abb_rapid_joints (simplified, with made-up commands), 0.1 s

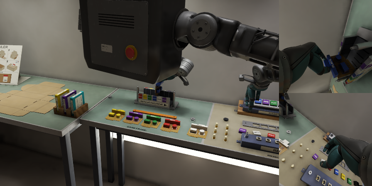R joints -16 82 -11 126 49 -40 29, 424 -327 173, 0 0 -100, 94 35 0, 36, tips 15 21 124, 24 72 125, 6 73 125, -10 40 66. L joints 79 15 -117 84 42 -110 73, 521 201 157, -23 81 -54, -96 -27 1, 14, tips 15 -26 124, 15 -66 125, 6 -44 63, -10 -42 56. Torso joints 441. Base. Camera -686 -541 650, 74 55 -38, 60 -80 0
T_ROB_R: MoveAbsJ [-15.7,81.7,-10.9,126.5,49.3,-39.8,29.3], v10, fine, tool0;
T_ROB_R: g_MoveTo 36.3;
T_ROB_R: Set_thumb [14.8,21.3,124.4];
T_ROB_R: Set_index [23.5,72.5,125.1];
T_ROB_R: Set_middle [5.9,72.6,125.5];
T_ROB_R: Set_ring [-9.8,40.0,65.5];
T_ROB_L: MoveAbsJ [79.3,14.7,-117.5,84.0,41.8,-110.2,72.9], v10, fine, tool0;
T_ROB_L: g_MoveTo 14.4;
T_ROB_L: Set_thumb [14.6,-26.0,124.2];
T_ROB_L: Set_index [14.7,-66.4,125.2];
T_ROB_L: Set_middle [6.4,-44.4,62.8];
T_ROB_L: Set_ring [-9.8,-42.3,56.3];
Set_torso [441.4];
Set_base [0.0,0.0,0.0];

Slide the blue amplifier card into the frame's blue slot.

T_ROB_R: MoveAbsJ [-15.7,81.8,-10.8,126.5,49.3,-39.8,29.3], v10, fine, tool0;
T_ROB_R: Set_thumb [14.7,21.4,124.4];
T_ROB_R: Set_index [23.5,73.0,125.1];
T_ROB_R: Set_middle [5.8,72.9,125.0];
T_ROB_R: Set_ring [-9.8,40.4,65.5];
T_ROB_L: MoveAbsJ [78.5,14.4,-117.7,83.1,41.4,-109.7,73.1], v40, fine, tool0;
T_ROB_L: g_MoveTo 0.0;
T_ROB_L: Set_thumb [18.8,-57.1,112.9];
T_ROB_L: Set_index [20.6,-36.1,113.0];
T_ROB_L: Set_middle [6.4,-44.4,62.7];
T_ROB_L: Set_ring [-9.7,-41.5,57.0];
